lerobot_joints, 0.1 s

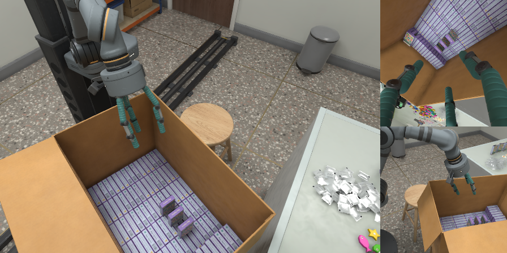R joints 49 -22 10 94 -12 59 -114, 569 -309 903, 41 -15 -90, -84 31 -44, 84. Torso joints 535. Base. Camera 880 -631 1469, -30 56 -77, 86 51 5
{"j1.pos": 49.2, "j2.pos": -22.4, "j3.pos": 10.1, "j4.pos": 93.6, "j5.pos": -12.2, "j6.pos": 59.0, "j7.pos": -114.3, "grip.pos": 66, "t1.pos": 534.6, "forward.pos": 0.0, "left.pos": 0.0, "turn_left.pos": 0.0}

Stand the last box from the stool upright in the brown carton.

{"j1.pos": 49.3, "j2.pos": -22.2, "j3.pos": 10.0, "j4.pos": 92.6, "j5.pos": -12.8, "j6.pos": 60.7, "j7.pos": -114.9, "grip.pos": 66, "t1.pos": 534.5, "forward.pos": 0.0, "left.pos": 0.1, "turn_left.pos": 0.0}
